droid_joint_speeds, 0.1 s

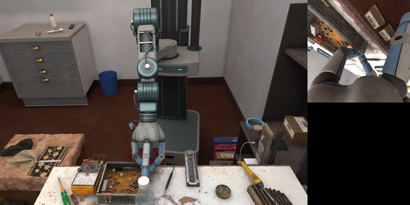R joints 23 -35 57 80 2 13 -87, 796 37 39, 50 6 -86, -12 99 0, 0, tips 0 -8 157, 124 0 138, 0 9 157, -124 0 138. Torso joints 481. Camera 1348 179 652, -83 -17 -52, -17 98 -4

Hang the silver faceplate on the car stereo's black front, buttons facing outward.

[0.03, -0.10, -0.09, 0.19, 0.04, -0.10, 0.06, 1.00, 0.000, 0.043, -0.029, -0.023, 0.000, 0.013, 0.000, -0.065, -0.058, 0.023, 0.000, 0.023, 0.000]
